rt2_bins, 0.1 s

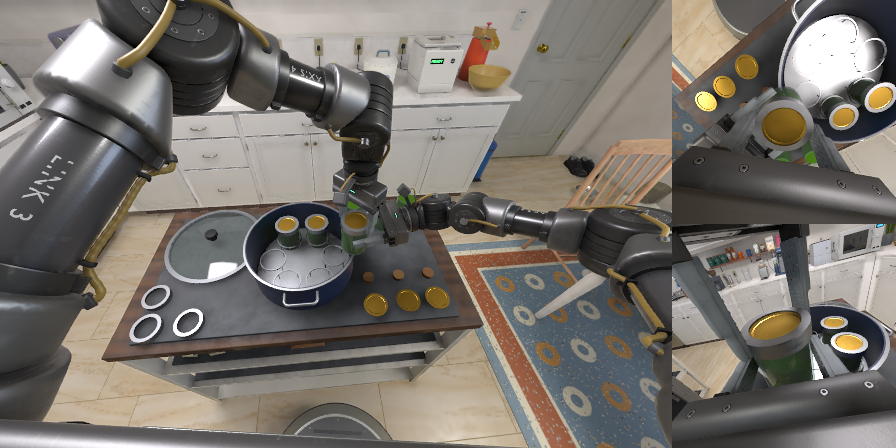R 538 -28 215, -18 96 -21, 98 18 0, 69. L 538 -28 259, 1 0 -100, 63 77 1, 72. Camera 131 3 684, 68 3 -73, 4 -100 0

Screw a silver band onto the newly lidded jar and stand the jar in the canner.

0 127 128 127 128 128 142 119 128 127 127 128 129 88 110
